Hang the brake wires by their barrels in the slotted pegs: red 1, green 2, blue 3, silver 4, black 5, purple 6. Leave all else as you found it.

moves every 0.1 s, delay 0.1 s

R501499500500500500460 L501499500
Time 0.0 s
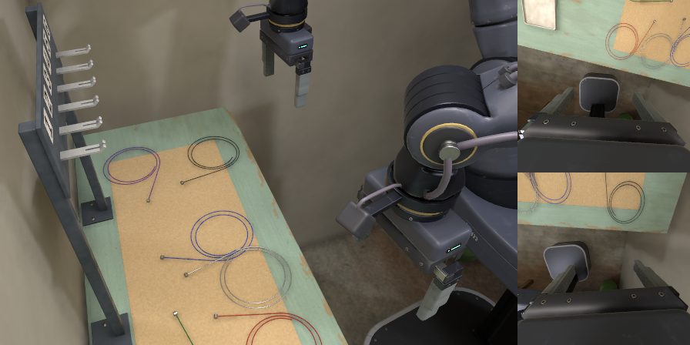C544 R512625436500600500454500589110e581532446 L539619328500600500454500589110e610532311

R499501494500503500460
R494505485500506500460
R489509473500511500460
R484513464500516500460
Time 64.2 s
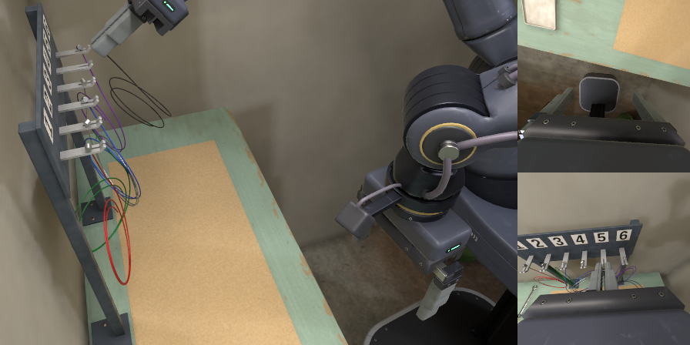C544 R445577389423559474468500595005e560539439 L539619328500600500454500589110e610532311

R490504495
R491501496
R493499497
R494499497
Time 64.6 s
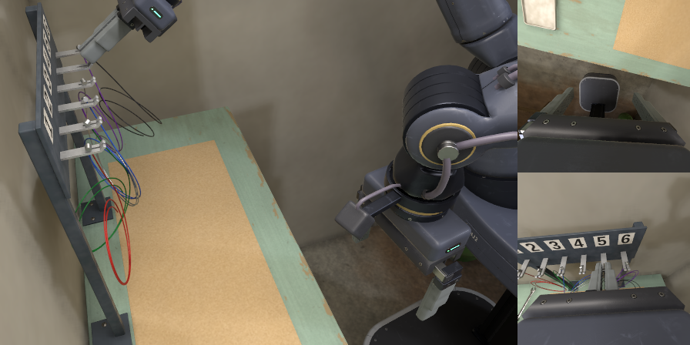C544 R441579387423559474468500595005e556541437 L539619328500600500454500589110e610532311

R495501497
R496502497
R497502498
R499501499
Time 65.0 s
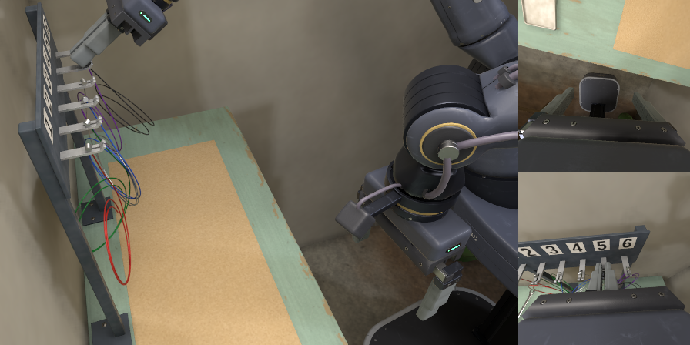C544 R438580386423559474468500595005e553543436 L539619328500600500454500589110e610532311

hold
hold
hold
hold
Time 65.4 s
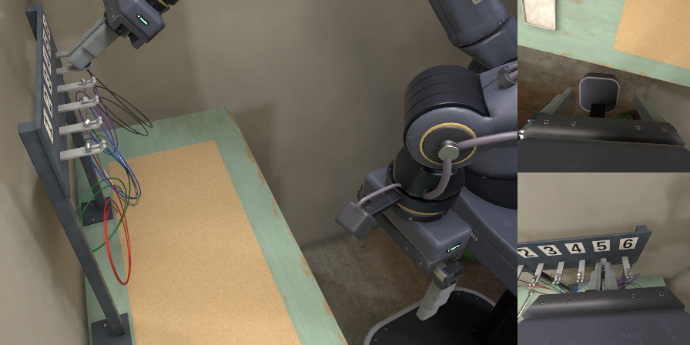C544 R438580386423559474468500595005e553543436 L539619328500600500454500589110e610532311

hold
R501499500500500500512
hold
R502499499
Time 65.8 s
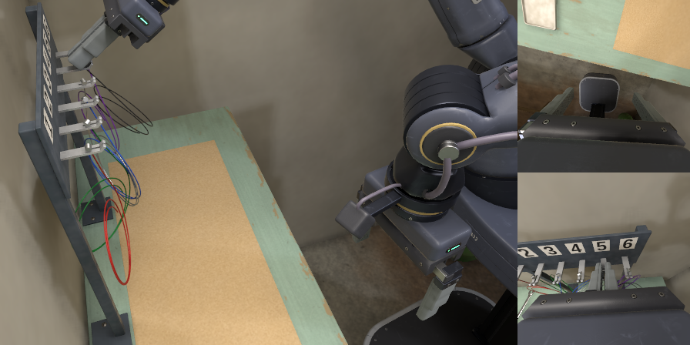C544 R437580386423559474468500595005e553543436 L539619328500600500454500589110e610532311

R502499499
hold
hold
hold
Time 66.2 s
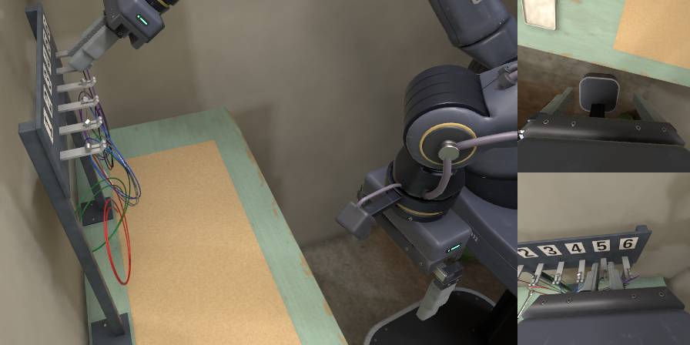C544 R437580386423559474468500595017e553543436 L539619328500600500454500589110e610532311

hold
hold
R510492502500500500522
R520485506500500499500
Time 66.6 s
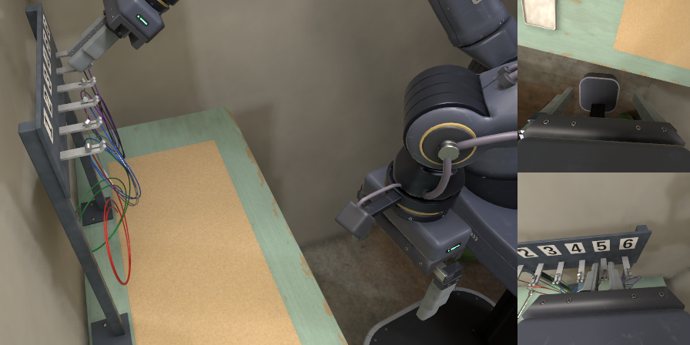C544 R438580386423559474468500595017e554542437 L539619328500600500454500589110e610532311

R533478511501500498500
R542478514502500497500
R548480516502500495500
R549484517502500494500
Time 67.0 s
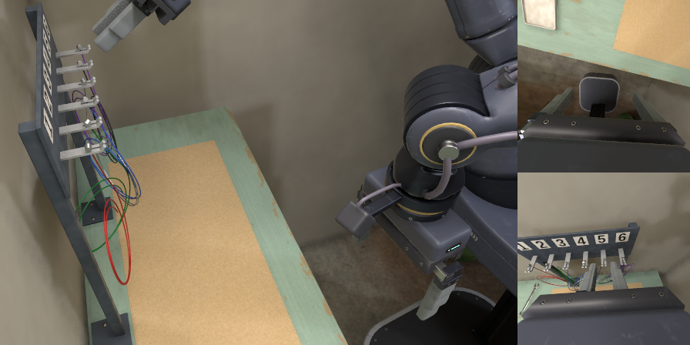C544 R452572391425561475468500595038e569534440 L539619328500600500454500589110e610532311

R541488514501499495500
R530492509501499496500
R517496505
hold
